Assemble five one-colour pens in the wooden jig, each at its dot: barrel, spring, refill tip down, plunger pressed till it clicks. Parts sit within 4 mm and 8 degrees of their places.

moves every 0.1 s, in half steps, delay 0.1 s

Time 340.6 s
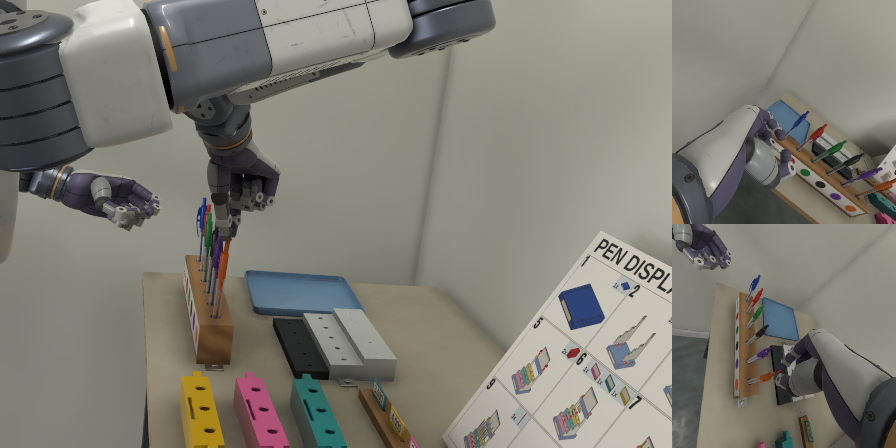C513 R476576527504600502532497595000t515537624i516555625m506544565r490542558l479541553e521498448 L437591584577534446442500418007t518469606i518437608m506456574r490459566l478461560e316551557

R498516500
hold
R502514498498500500500
hold
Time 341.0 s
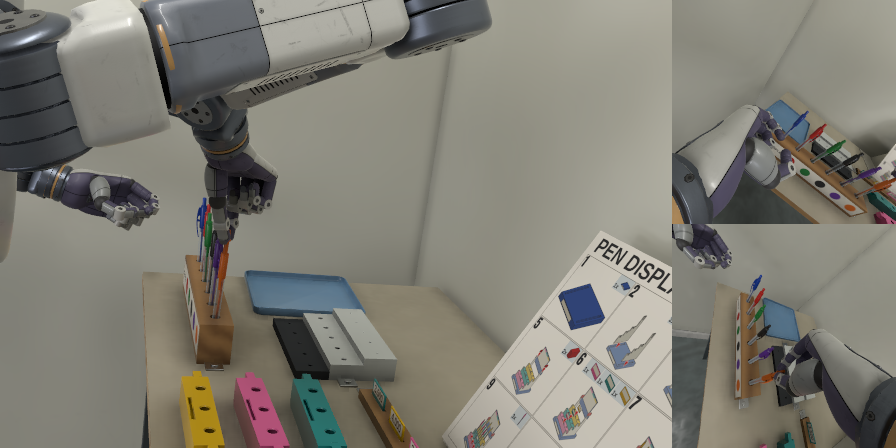C513 R475577528504600503532496595000t515538624i516554625m506544565r490542558l479541553e520498449 L437591583577534446442500418007t518469606i518437608m506456574r490459566l478461560e316551557

hold
R500502502500500500500
hold
hold
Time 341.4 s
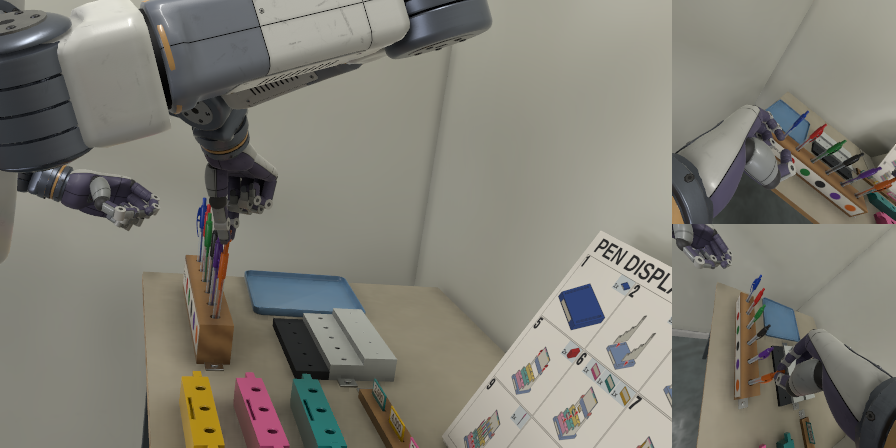C513 R475577528504600503532496595000t515538624i516554625m506544565r490542558l479541553e520498449 L437591583577534446442500418007t518469606i518437608m506456574r490459566l478461560e316551557

hold
hold
R500500500
hold
